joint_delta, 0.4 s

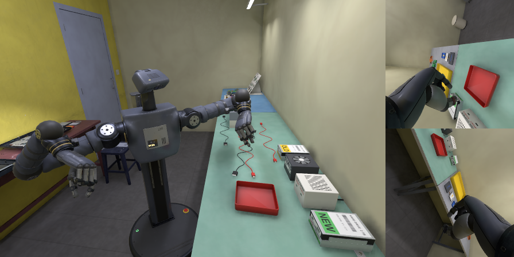R joints 52 76 -14 122 93 -81 -34, 462 -328 244, 47 -23 -85, 43 90 -1, 11, tips 15 29 124, 15 65 125, 6 43 75, -10 41 66, -21 39 60. L joints -1 97 27 123 103 -61 -36, 459 332 242, 48 24 -85, -44 90 0, 11, tips 15 -28 124, 15 -65 125, 6 -44 74, -10 -40 66, -21 -39 60. Torso joints 587. Base. Camera 1050 -203 627, -85 38 -37, 43 90 -6

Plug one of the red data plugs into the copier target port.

R497502502500501503499499i500500500m500500500r500500500l500500499 L500500500500500500501499t500500500i500500500m500500500r500500500l500500499 B500500645
